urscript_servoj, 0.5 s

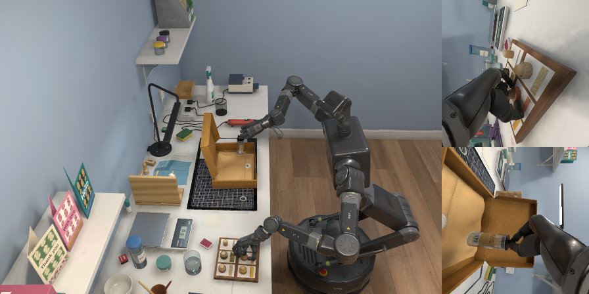R joints 121 55 -104 130 33 -59 25, 553 -170 207, 73 -34 -60, 53 83 17, 0, tips 16 40 124, 17 52 126, 6 45 64, -10 43 57, -22 42 52. L joints 37 74 -32 109 36 -60 11, 530 480 19, 14 53 -84, -96 26 0, 19, tips 16 -23 107, 17 -70 109, 7 -45 62, -10 -43 56, -22 -42 51. Torso joints 168. Base. Camera 494 1442 1436, 8 -78 -63, -100 -7 -5
servoj([2.1071, 0.9643, -1.8183, 2.2716, 0.5688, -1.0270, 0.4400]) # right
rq_move(255) # right
set_thumb([0.016, 0.040, 0.124]) # right
set_index([0.017, 0.052, 0.126]) # right
set_middle([0.006, 0.045, 0.064]) # right
set_ring([-0.010, 0.043, 0.057]) # right
set_little([-0.022, 0.042, 0.052]) # right
servoj([0.6503, 1.2870, -0.5577, 1.8974, 0.6249, -1.0486, 0.1850]) # left
rq_move(205) # left
set_thumb([0.016, -0.023, 0.107]) # left
set_index([0.017, -0.070, 0.109]) # left
set_middle([0.007, -0.045, 0.062]) # left
set_ring([-0.010, -0.043, 0.056]) # left
set_little([-0.022, -0.042, 0.051]) # left
set_torso([0.168])
set_base([0.000, 0.000, 0.0000])

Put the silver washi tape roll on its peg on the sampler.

set_thumb([0.017, 0.048, 0.122]) # right
set_index([0.017, 0.046, 0.124]) # right
servoj([0.7630, 1.2362, -0.5438, 1.9699, 0.7399, -1.1822, 0.0969]) # left
rq_move(175) # left
set_thumb([0.015, -0.015, 0.107]) # left
set_index([0.016, -0.078, 0.108]) # left
set_middle([0.007, -0.044, 0.071]) # left
set_ring([-0.010, -0.040, 0.062]) # left
set_little([-0.022, -0.039, 0.058]) # left
set_base([0.000, 0.000, 0.0001])
